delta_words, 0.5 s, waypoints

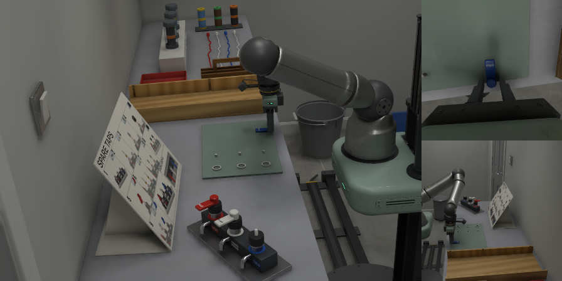R 132 882 1768, 0 100 0, 4 0 100, 34. Base. Camera 1710, -4 46 89, 100 8 0

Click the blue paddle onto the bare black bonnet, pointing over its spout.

R up 5 close 34 B500500500
